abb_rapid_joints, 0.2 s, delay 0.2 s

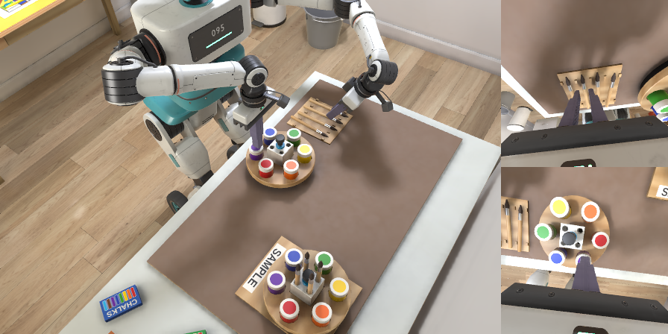R joints 122 29 -115 109 -66 74 -117, 405 -105 879, 0 0 -100, 14 -99 0, 0. L joints 92 29 -99 67 -64 104 -133, 450 192 812, -50 -7 -86, 14 -99 0, 22. Torso joints 245. Base. Camera 1003 -636 1790, -47 39 -79, 70 72 -6
T_ROB_R: MoveAbsJ [122.2,28.7,-114.8,109.5,-65.8,74.3,-117.0], vmax, fine, tool0;
T_ROB_R: g_MoveTo 0.0;
T_ROB_L: MoveAbsJ [91.6,29.3,-99.4,67.3,-63.8,103.7,-132.8], vmax, fine, tool0;
T_ROB_L: g_MoveTo 21.5;
Set_torso [244.6];
Set_base [0.0,0.0,0.0];

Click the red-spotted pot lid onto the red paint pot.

T_ROB_R: MoveAbsJ [119.5,29.1,-116.9,98.6,-66.0,76.3,-127.8], vmax, fine, tool0;
T_ROB_R: g_MoveTo 0.3;
T_ROB_L: MoveAbsJ [91.6,29.4,-99.4,67.5,-63.8,103.6,-132.7], vmax, fine, tool0;
Set_base [-0.1,0.0,0.0];
